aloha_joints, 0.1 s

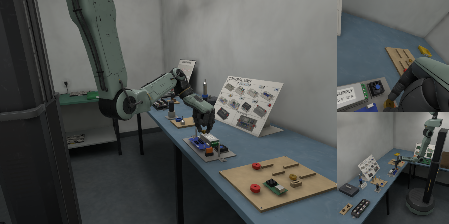R joints -41 3 100 -39 -99 81, 483 185 907, 2 -1 -100, 68 -73 2, 6, tips 19 38 148, 21 72 150, 8 54 76, -14 51 67. Torso joints 783. Base. Camera 121 -662 1255, 22 93 -27, 97 -25 -5
[-0.721, 0.057, 1.742, -0.678, -1.730, 1.410, 0.05, 0.019, 0.038, 0.148, 0.021, 0.072, 0.150, 0.008, 0.054, 0.076, -0.014, 0.051, 0.067, 0.783, 0.000, 0.000, 0.000]

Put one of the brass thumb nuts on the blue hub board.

[-0.817, 0.163, 1.613, -0.672, -1.807, 1.540, 0.00, 0.021, 0.051, 0.145, 0.023, 0.060, 0.146, 0.008, 0.053, 0.076, -0.014, 0.050, 0.068, 0.783, 0.000, 0.000, 0.000]
